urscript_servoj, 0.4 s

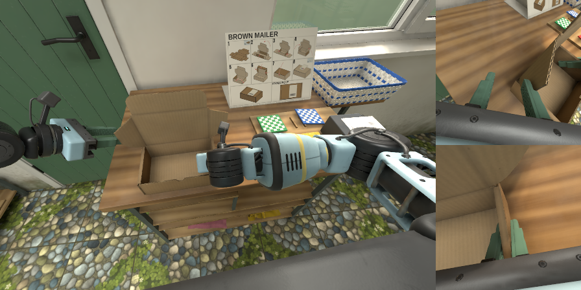R joints 97 26 -88 117 26 -91 90, 522 -58 25, 66 1 -75, -1 -100 -2, 9. L joints 87 63 -59 114 83 -42 -7, 566 203 130, 51 -64 -57, -78 -63 1, 44. Torso joints 357. Base. Head -10 50. Camera 206 -14 473, 63 -11 -77, -18 -98 0
servoj([1.6917, 0.4454, -1.5394, 2.0347, 0.4532, -1.5883, 1.5710]) # right
rq_move(233) # right
servoj([1.5109, 1.0946, -1.0223, 1.9846, 1.4467, -0.7268, -0.1264]) # left
rq_move(154) # left
set_torso([0.357])
set_base([0.000, 0.000, 0.0000])
set_head([-0.1785, 0.8814])

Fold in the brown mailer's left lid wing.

servoj([1.6875, 0.4431, -1.5523, 2.0301, 0.4235, -1.5853, 1.5783]) # right
rq_move(238) # right
servoj([1.5606, 0.9430, -1.0014, 1.7332, 1.9117, -0.9693, -0.7786]) # left
rq_move(153) # left
set_torso([0.356])
set_base([0.000, 0.000, -0.0002])
set_head([-0.1767, 0.8784])
